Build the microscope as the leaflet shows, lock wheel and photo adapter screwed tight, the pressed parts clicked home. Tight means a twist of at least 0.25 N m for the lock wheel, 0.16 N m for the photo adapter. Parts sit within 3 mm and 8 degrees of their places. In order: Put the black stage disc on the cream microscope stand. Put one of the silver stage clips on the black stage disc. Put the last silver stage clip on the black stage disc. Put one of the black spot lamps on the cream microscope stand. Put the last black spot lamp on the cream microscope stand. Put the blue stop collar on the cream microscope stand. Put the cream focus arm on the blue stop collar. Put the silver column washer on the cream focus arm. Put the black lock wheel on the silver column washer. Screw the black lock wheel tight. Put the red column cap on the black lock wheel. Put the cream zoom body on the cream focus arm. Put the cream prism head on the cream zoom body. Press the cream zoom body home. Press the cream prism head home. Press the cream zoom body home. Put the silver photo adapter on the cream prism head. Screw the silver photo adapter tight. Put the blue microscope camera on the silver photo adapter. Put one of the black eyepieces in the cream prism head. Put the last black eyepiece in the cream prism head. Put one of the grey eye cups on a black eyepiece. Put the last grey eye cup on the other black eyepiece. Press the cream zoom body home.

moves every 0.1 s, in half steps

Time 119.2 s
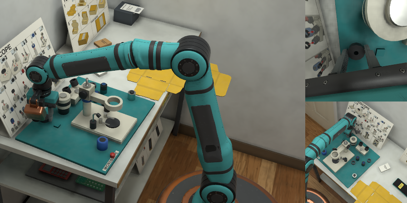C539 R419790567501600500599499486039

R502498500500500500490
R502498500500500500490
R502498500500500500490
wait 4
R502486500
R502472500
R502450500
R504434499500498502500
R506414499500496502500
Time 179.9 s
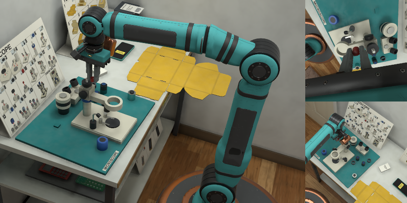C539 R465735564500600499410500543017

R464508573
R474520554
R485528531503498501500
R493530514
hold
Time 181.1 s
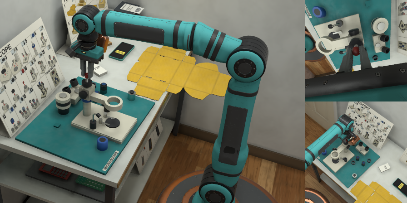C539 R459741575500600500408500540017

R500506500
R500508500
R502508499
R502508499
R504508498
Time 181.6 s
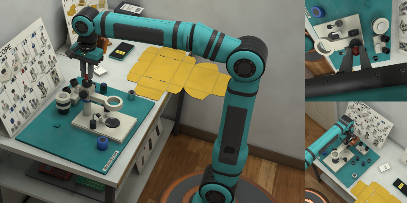C539 R459742575500600500408500540017

R502508499
R502508499
R502506499
R502506499
R502508499
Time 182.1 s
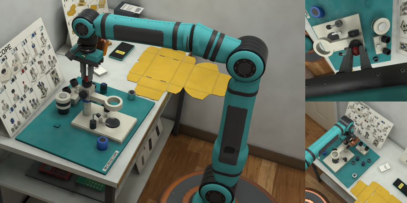C539 R459744575500600500408500540017

R502510499
R502512499
R502514499
R502516499
R502518499
R502522499
R502498499
hold
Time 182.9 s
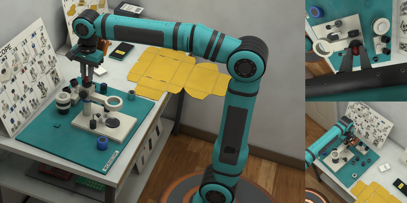C539 R459744575500600500408499540017

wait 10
R502496499
hold
hold
hold
hold
hold
hold
hold
R502496499500500500540
R502496499500500500540
R502496499500498500540
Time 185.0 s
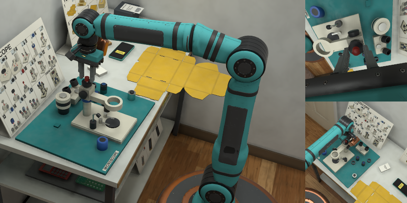C539 R459744575500600500408500540045

R502498499500498500528
hold
hold
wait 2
R502486499
R500472500
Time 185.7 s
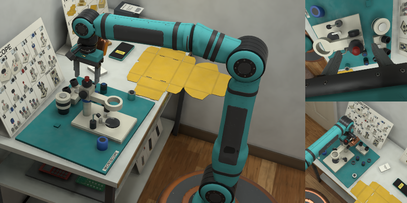C539 R459744575500600500408500539073

R490458502
R476454506
R447464514
R420478521
R401492527
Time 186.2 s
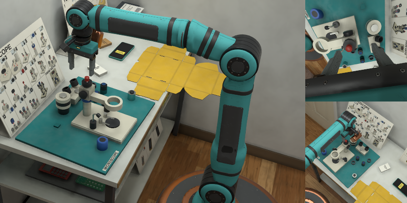C539 R452737577500600500408500539073

R397504529
R414530523
R435558517
R465584509
R486600502
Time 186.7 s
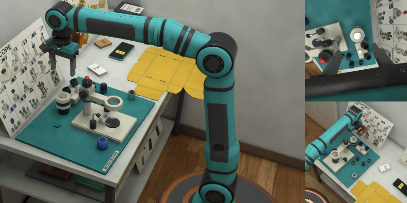C539 R435744582500600500408500539073

R497608499
R502612499
R502608499
R502602499
R502588499
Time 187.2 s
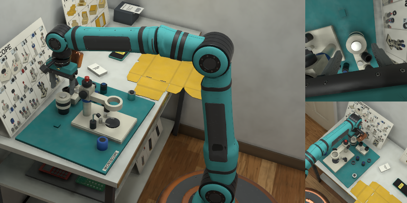C539 R435767582500600500408500539073

R502574499
R502556499
R502540499
R502524499
hold
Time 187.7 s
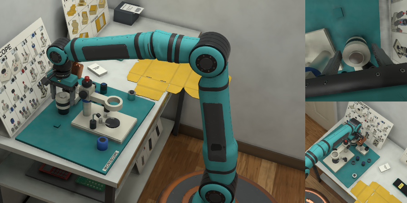C539 R435779582500600500408500539073

hold
hold
hold
R502496499500500500460
R502496499500500500460
R502498499500500500460
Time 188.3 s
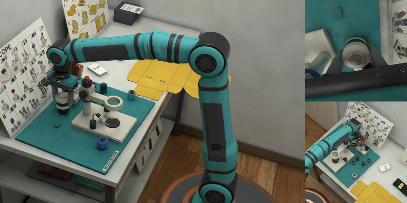C539 R435779582500600500408500539058

R502498499500500500490
R502498499500500500490
R502498499500500500490
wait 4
R502484499
R502470499
R502448499
R503428501
R507406506
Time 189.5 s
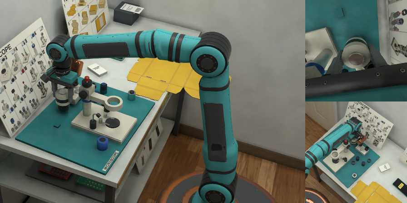C539 R435774582500600500408500539058

R512390512
R526390526
R541400541
R557416556
R567426565
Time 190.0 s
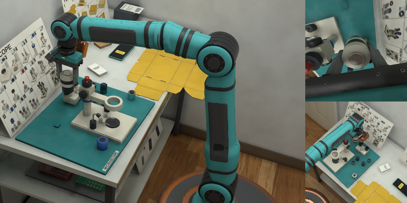C539 R440754588500600500408500539058

R574434566
R580438561
R591442546
R601448529
R610456503
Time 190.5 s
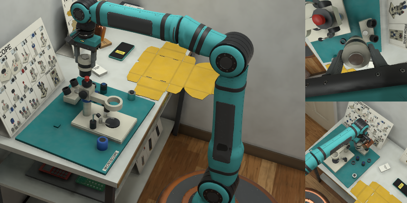C539 R457742599500600500408500539058

R614466482
R609474460
R603480445
R591484428
R578488412
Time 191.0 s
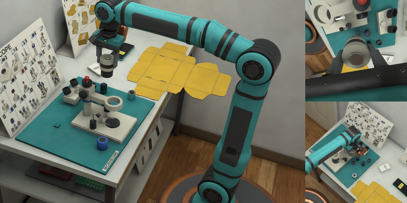C539 R478738592500600500408500539058

R555490398
R533492388
R518494388
R507500395
R504516418
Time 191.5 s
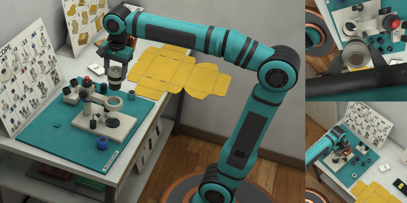C539 R485737571500600501408500539058

R502530445
R503536471
R501534487
R500520496
hold
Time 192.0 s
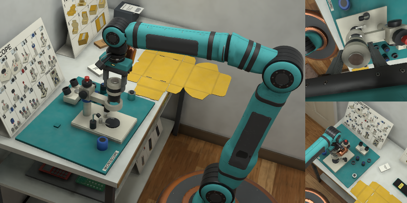C539 R485744564500600500408500539058

hold
R502496499
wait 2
R502496499
R503498497
R503502497
R503504497
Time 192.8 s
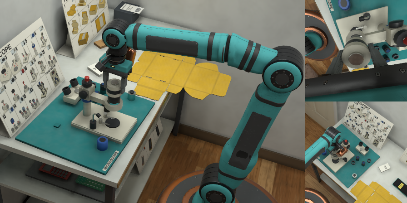C539 R486745564500600500408500539058

R502506499
R502508499
R502508499
R502508499
R502508499
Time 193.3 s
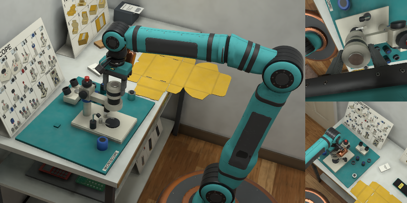C539 R486748564500600500408500539058

R502508499
R502508499
R502506499
R502506499
R502506499
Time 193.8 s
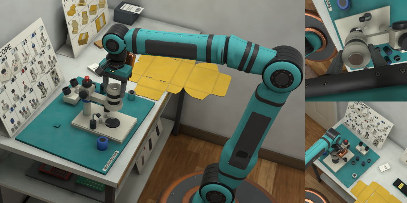C539 R485750564500600500408500539058

R502506499
R502508499
R502508499
R502508499
R502506499
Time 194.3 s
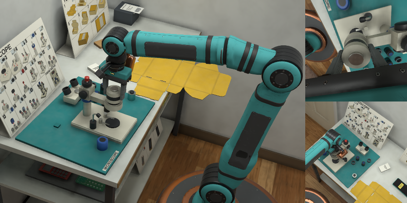C539 R485753564500600500408500539058

R502506499
R502506499
R502508499
R502506499
R502506499
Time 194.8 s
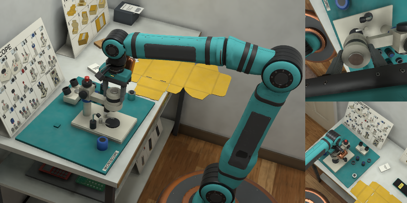C539 R485755564500600500408500539058

R502504499
R502508499
R502510499
R502512499
R502516499
R502518499
R502496499
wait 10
R502494499
R502492499
hold
hold
hold
hold
hold
hold
hold
R502494499
hold
hold
hold
hold
hold
hold
hold
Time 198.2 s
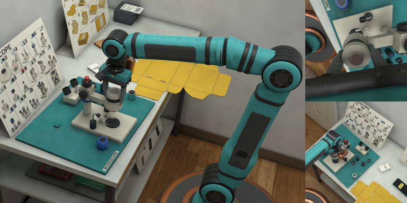C539 R485755564500600500408500539058

R502498499500500500514
hold
hold
hold
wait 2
R502488499
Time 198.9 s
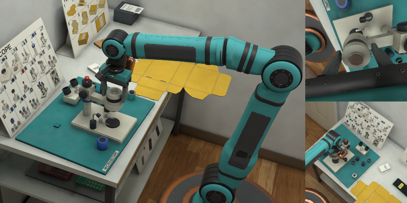C539 R485755564500600500408500539072

R502476499
R502460499
R502450499
R500436504
R493430514
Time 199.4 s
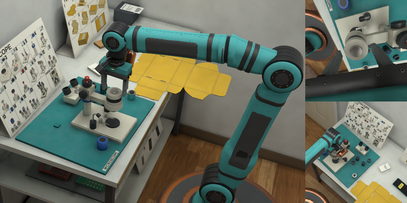C539 R485746564500600500408500539072

R478438540
R463456566
R453474588
R447486596
R443494596
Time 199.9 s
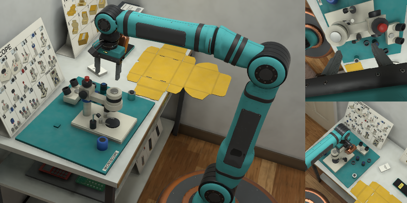C539 R477739579500600500408500539072

R438502594
R428510587
R423516579500498500500
R418524567500496500500
R414532558501494502500
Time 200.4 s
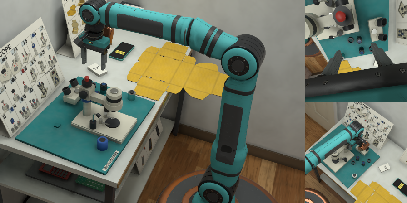C539 R462742595500600499407501538072

R413542551501494502500
R417552544501494502500
R425566538
R437582531501496502500
R458596520
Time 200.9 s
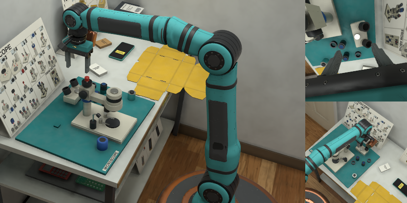C539 R446755604500600499406500534072

R474604512
R489602504
R496600501
R500592500502500499500
R502580499
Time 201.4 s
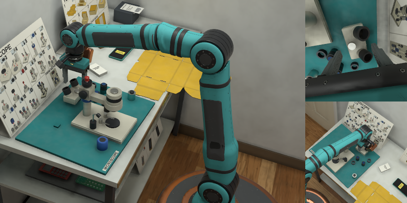C539 R443776605500600500406500534072

R501568497
R501556496
R501544496
R501532497
R501518497
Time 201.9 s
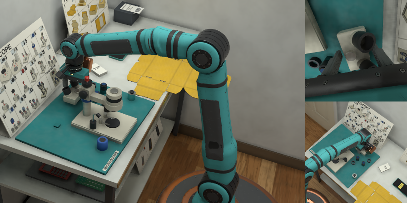C539 R443787605500600500406500534072

hold
hold
R502498499
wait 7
R501496497500500500460
R501496497500500500460
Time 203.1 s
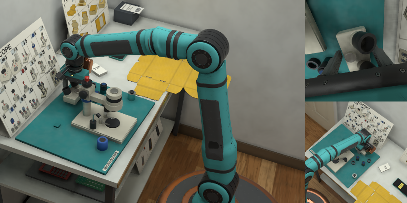C539 R443787605500600500406500534066

R501498497500500500460
R502498499500500500490
R502498499501500502490
R502498499501500502490
hold
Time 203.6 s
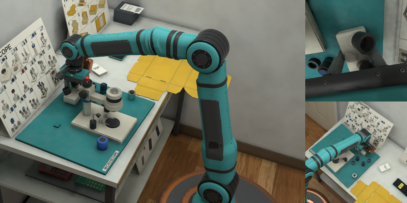C539 R443787605500600500406500534056

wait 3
R501484497
R501470497
R501448497
R502428499500498500500
R506410500500488500500
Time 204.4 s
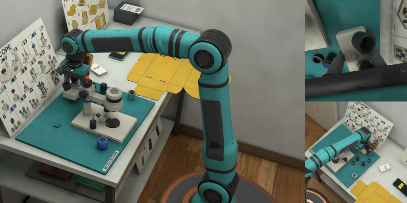C539 R443780605500600500406500533056

R509400501500476500500
R511402501500462500500
R512414498500456500500
R512430499500452500500
R512440500500452500500
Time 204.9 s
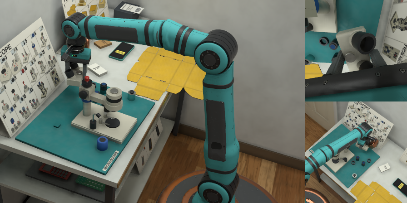C539 R445763605500600500400500507056

R512444501500452500500
R514446500500452500500
R514448496500452500500
R517450496500450500500
R517452495500450500500
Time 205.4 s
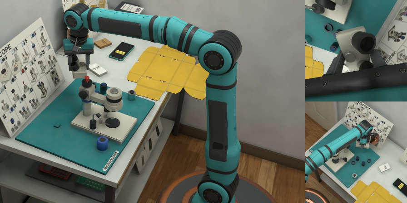C539 R448753605500600500404500472056

R518454494500450500500
R520458492500452500500
R522460489500452500500
R524460487500452500500
R525462484500452500500
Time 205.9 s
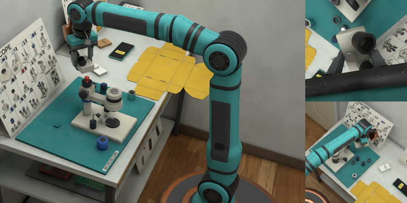C539 R452746604500600500419500441056

R526464483500452500500
R526466482500452500500
R529468480500452500500
R531470478499452501500
R533472477498452501500
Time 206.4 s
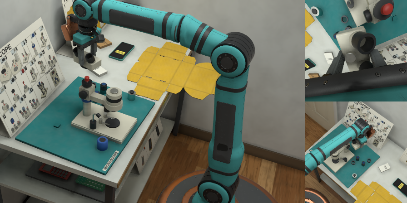C539 R457740600500600500444500417056

R534474475500450500500
R534472476500450500500
R535474472500452500500
R533476472500452500500
R534478470500452500500
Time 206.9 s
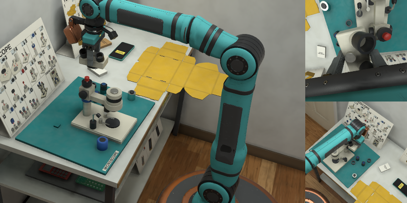C539 R464736595500600500475500403056

R533478471500452500500
R532480470500452500500
R532482469500452500500
R532484467500450500500
R532486466500450500500
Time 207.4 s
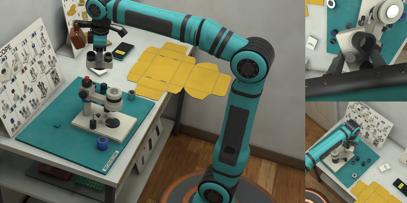C539 R470733589500600500510500400056

R530486466498452500500
R529488464498452500500
R528490463500452500500
R527492462500452500500
R527494459500452500500
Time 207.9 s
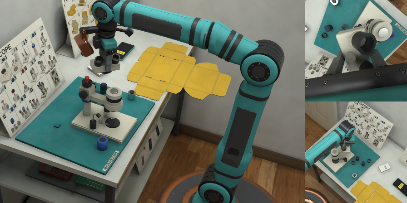C539 R476732582500600500543500410056

R526496459500450500500
R526496459500450500500
R525498459500452500500
R523498457500452500500
R524500455500452500500
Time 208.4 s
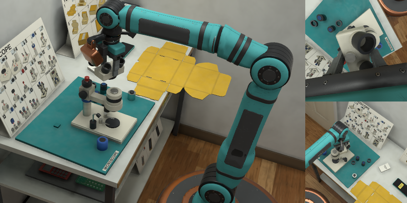C539 R480732574500600500571500430056

R526500455500452500500
R524502459497454500500
R523502461497456500500
R522510468499462498500
R517520474500470500500
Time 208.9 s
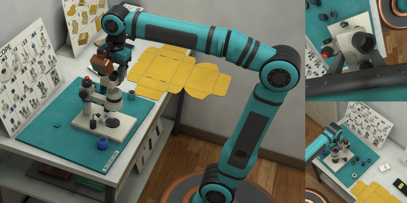C539 R485734566500600500589500455056

R513526482500482500500
R508528489
R505518496
hold
hold
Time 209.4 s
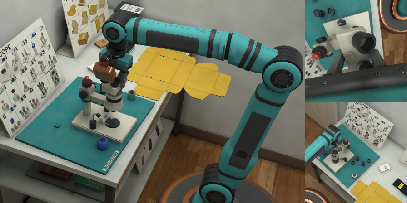C539 R486739564500600500592500460056

hold
R502496499500498500500
hold
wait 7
R502498499
R502502499
